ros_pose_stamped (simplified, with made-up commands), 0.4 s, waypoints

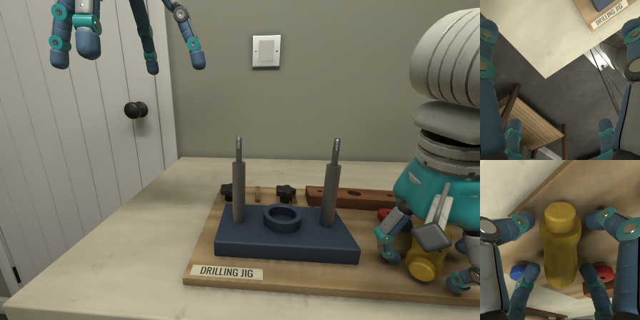R 375 -242 35, 20 -23 -95, 98 -6 21, 64, tips 0 -38 123, 39 0 123, 0 39 123, -39 0 123. L 432 101 250, 0 0 -100, 0 -100 0, 126, tips 0 73 123, 73 0 123, 0 -73 123, -73 0 123. Base. Camera 170 -5 214, 95 -5 -30, -5 -100 0
right_pose: {position: {x: 0.3749, y: -0.2423, z: 0.0346}, orientation: {x: 0.727, y: 0.669, z: -0.006, w: 0.152}}
right_gripper: {position: 0.0637}
right_thumb: {thumb_x: 0.0000, thumb_y: -0.0384, thumb_z: 0.1232}
right_index: {index_x: 0.0387, index_y: 0.0000, index_z: 0.1233}
right_middle: {middle_x: 0.0000, middle_y: 0.0387, middle_z: 0.1233}
right_ring: {ring_x: -0.0387, ring_y: 0.0000, ring_z: 0.1233}
left_pose: {position: {x: 0.4317, y: 0.1010, z: 0.2499}, orientation: {x: -1.000, y: 0.000, z: 0.001, w: 0.000}}
left_gripper: {position: 0.1261}
left_thumb: {thumb_x: 0.0000, thumb_y: 0.0727, thumb_z: 0.1231}
left_index: {index_x: 0.0728, index_y: 0.0000, index_z: 0.1231}
left_middle: {middle_x: 0.0000, middle_y: -0.0728, middle_z: 0.1231}
left_ring: {ring_x: -0.0728, ring_y: 0.0000, ring_z: 0.1231}
base: {forward: 0.0000, left: 0.0000, turn_left: 0.000}

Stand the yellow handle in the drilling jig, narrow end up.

right_pose: {position: {x: 0.3750, y: -0.2424, z: 0.0342}, orientation: {x: 0.727, y: 0.669, z: -0.005, w: 0.152}}
right_gripper: {position: 0.0540}
right_thumb: {thumb_x: 0.0000, thumb_y: -0.0334, thumb_z: 0.1232}
right_index: {index_x: 0.0337, index_y: 0.0000, index_z: 0.1233}
right_middle: {middle_x: 0.0000, middle_y: 0.0337, middle_z: 0.1233}
right_ring: {ring_x: -0.0337, ring_y: 0.0000, ring_z: 0.1233}
left_pose: {position: {x: 0.4322, y: 0.1010, z: 0.2497}, orientation: {x: -1.000, y: 0.000, z: 0.000, w: 0.000}}
base: {forward: -0.0003, left: 0.0000, turn_left: 0.000}
